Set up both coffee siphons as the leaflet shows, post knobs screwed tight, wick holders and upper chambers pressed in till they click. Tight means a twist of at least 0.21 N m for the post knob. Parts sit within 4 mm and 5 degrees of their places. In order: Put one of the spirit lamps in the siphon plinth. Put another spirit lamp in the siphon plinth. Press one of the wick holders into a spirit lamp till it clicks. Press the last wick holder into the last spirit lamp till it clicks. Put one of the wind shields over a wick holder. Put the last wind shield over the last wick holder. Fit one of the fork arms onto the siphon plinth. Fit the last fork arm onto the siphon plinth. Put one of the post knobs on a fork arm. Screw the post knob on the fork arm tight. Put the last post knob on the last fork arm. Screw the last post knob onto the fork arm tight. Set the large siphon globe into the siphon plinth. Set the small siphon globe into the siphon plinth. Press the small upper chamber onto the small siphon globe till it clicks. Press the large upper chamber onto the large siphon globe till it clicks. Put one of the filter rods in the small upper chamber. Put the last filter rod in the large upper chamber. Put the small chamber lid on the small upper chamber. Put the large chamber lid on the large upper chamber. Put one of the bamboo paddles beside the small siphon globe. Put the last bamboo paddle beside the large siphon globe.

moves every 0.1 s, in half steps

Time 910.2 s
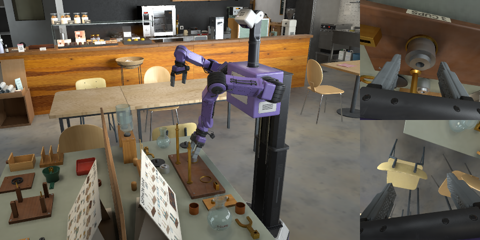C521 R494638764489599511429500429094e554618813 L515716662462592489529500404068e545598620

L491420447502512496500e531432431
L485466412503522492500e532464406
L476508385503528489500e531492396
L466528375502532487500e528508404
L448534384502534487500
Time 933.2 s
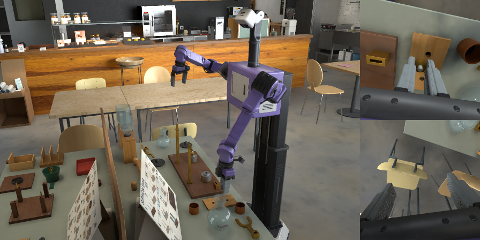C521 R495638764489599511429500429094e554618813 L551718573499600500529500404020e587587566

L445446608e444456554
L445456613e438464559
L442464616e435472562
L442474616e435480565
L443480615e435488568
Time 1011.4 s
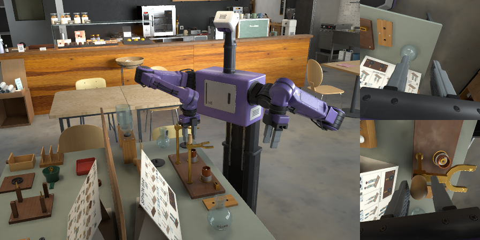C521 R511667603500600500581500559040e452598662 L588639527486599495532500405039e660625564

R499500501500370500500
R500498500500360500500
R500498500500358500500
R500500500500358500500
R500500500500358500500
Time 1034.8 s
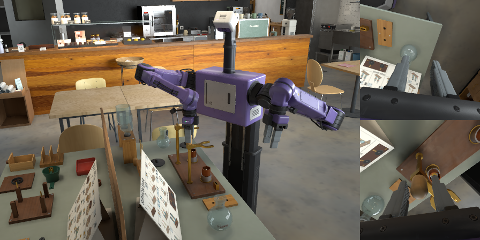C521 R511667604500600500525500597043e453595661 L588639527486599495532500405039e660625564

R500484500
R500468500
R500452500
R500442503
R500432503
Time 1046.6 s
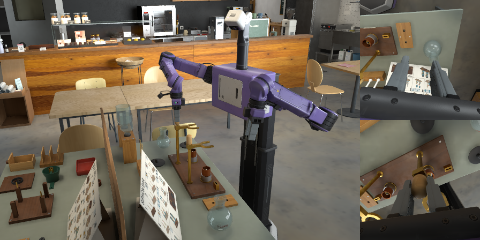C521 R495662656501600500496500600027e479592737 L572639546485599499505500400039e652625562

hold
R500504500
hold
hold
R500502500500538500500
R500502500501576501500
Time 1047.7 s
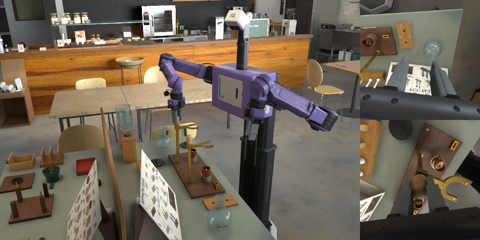C521 R495662656501600499569500573027e478595738 L572639546485599499505500400039e652625562

R501502501503628500500
R501502501503628500500
R501502501503620500500
R503502503504588499500
hold
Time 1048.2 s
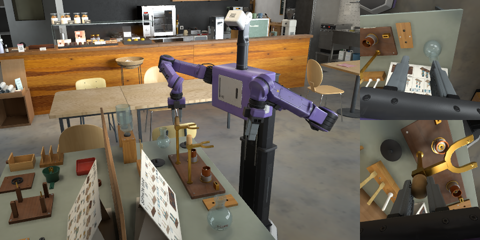C521 R494662656500600499600500500027e478597738 L572639546485599499505500400039e652625562

R503502503503522497500
hold
hold
hold
R503502503501500499514
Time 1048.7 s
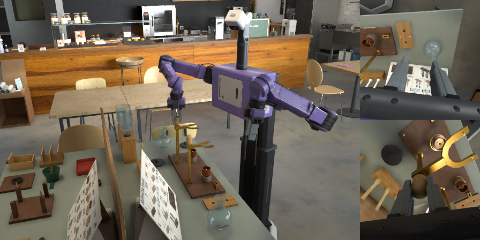C521 R494662656500600499600500491027e478597738 L572639546485599499505500400039e652625562

hold
hold
hold
R500500500501492499500
R500500500500456500500
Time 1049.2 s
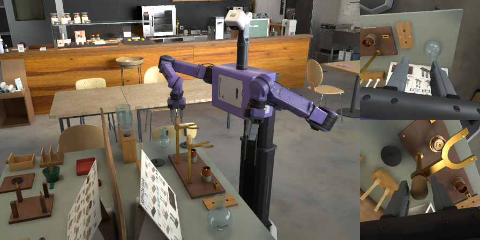C521 R495663656501600500600499493041e478597738 L572639546485599499505500400039e652625562

R500500500500414500500
R500500500500382500500e500496497
R500500500500366500500
R500500500499360499500
R500500500499356499500
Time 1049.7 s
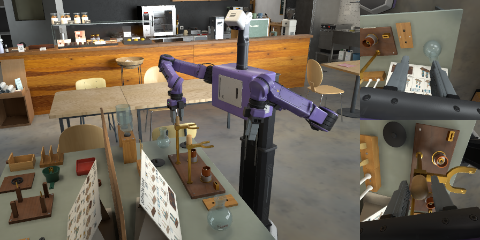C521 R495663656501600500575499566041e478596737 L572639546485599499505500400039e652625562

R500500500497356500500
R500500500497356500500
R501500501497356500500
R501500501500356500500
R500498500499356501500
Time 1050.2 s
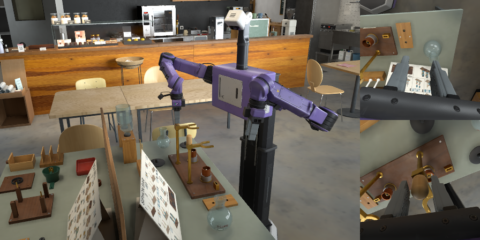C521 R495663656501600500487500599041e479593737 L572639546485599499505500400039e652625562

R500500500500356500500
R500498500499356499500
R500500500499356499500
R500500500497356500500
R500500500497356500500
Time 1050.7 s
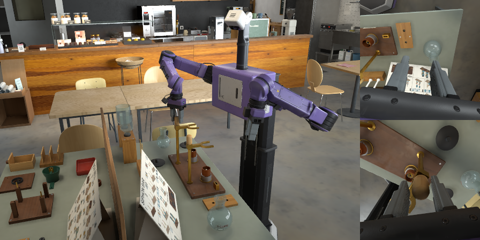C521 R495663656501600500411501545041e479590737 L572639546485599499505500400039e652625562

R500500500497356500500
R500500500500356500500
R500500500500356500500
R500500500500356500500
R500500500499356499500
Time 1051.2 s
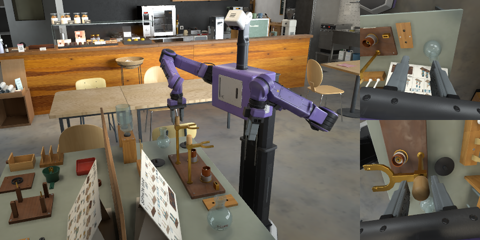C521 R495663656500600500413501452041e480588736 L572639546485599499505500400039e652625562

R499500501499356499500
R500498500499356499500
R500500500499356499500
R500500500499356499500
R500500500499364499500
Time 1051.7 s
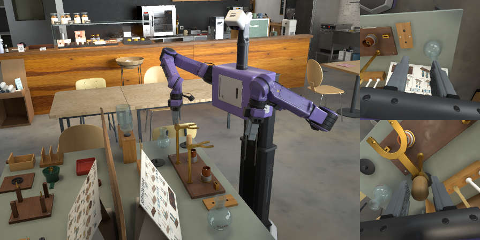C521 R495663656501600500491500400041e481586736 L572639546485599499505500400039e652625562

R500500500499400501500
R500500500499442501500
hold
hold
hold
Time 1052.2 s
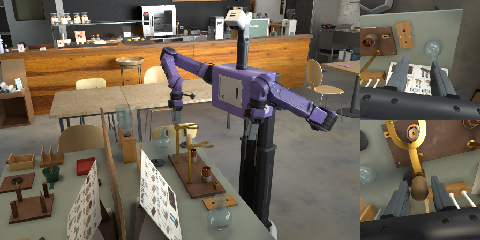C521 R495663656500600500525500403041e481585736 L572639546485599499505500400039e652625562

hold
R501498501500500500460
hold
hold
hold
R500500500500508500500
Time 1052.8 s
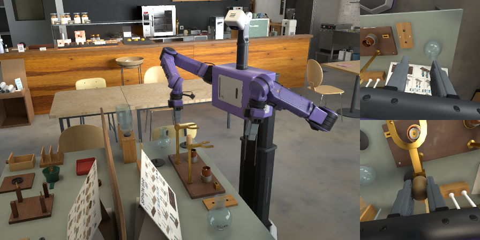C521 R495663656500600500525500403027e481585736 L572639546485599499505500400039e652625562

R500500500500542500500
R500500500500584500500
R500500500501618499500
R500500500501634499500e494514503
R500500500501640499500
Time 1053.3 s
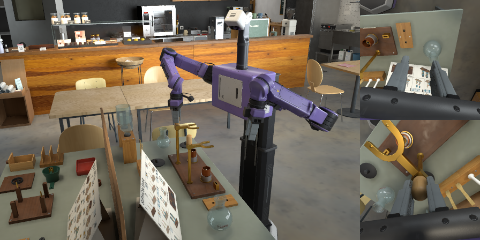C521 R495663656501600500464500407027e481586736 L572639546485599499505500400039e652625562

R500500500501642499500
R501500501503642500500
R501500501503642500500
R501500501501642499500
R501500501501642499500
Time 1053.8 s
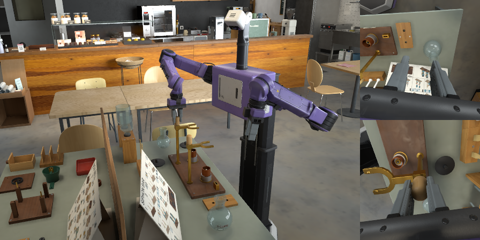C521 R494663656500600499403500475027e480588736 L572639546485599499505500400039e652625562

R501500501501642499500
R503500503503642497500
R503500503503642497500
R504500502503642497500
R504500502503642497500
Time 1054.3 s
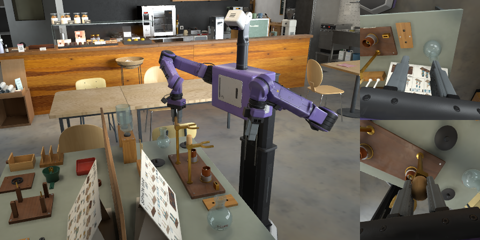C521 R494663656500600499424500565027e480590737 L572639546485599499505500400039e652625562

R504500502501644499500e494518500
R504500502501644499500
R504500502501642499500
R506500500500642497500
R506500500500642497500
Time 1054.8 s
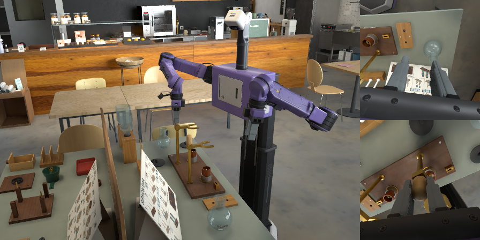C521 R494663656500600500510500599027e479593737 L572639546485599499505500400039e652625562

R506500500500642497500
R506500500500642497500
R504500499500642497500
R504500499500642497500
R504500499500642497500
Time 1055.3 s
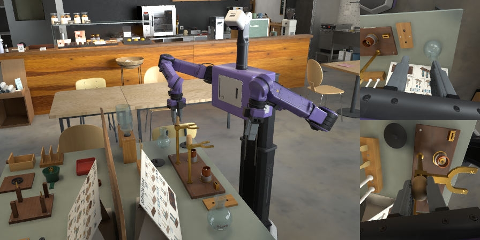C521 R494663656500600500588500548027e478595737 L572639546485599499505500400039e652625562

R504500499500636497500
R504500499500600497500
hold
R503500497500524497500
hold
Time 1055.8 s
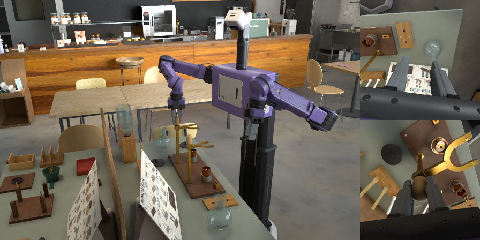C521 R494663656500600500600500497027e478597738 L572639546485599499505500400039e652625562

hold
hold
R503500497500498497514
hold
hold
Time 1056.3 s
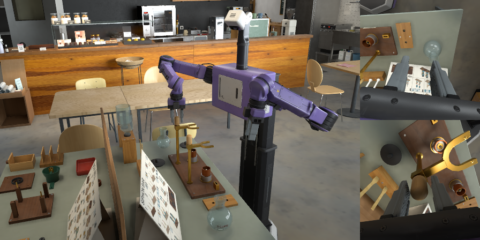C521 R495663656501600500600499497041e477597737 L572639546485599499505500400039e652625562

R500498500500500500500
R500498503500494500500
R500500503500458500500
R500500500499414499500
R501500499497380500500
